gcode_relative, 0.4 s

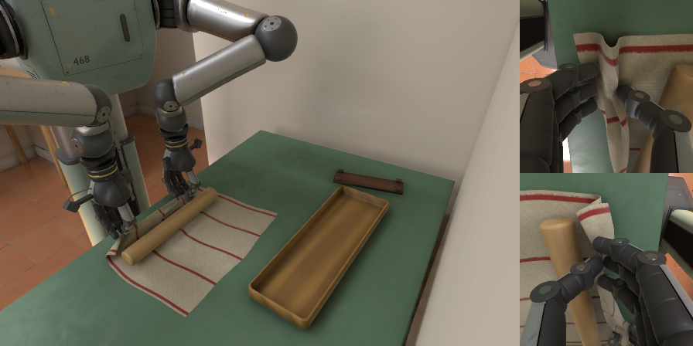R 301 -137 61, 1 0 -100, -99 -16 -1, 0, tips 0 -13 145, 23 -4 145, 0 4 148, -23 -4 145. L 241 82 18, 1 0 -100, 99 17 1, 19, tips 0 20 144, 23 -17 146, 0 -17 146, -23 -16 146. Camera 966 -351 601, -59 60 -54, 73 69 -3

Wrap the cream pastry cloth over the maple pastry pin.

T2 G91 G1 X3.4 Y0.5 Z-0.1 A0.0 B0.0 C0.0 S9.0
T2 M100 (thumb) 0.0 -2.8 0.4
T2 M100 (index) 0.0 2.7 -0.1
T2 M100 (middle) 0.0 2.2 0.4
T2 M100 (ring) 0.0 4.1 0.5
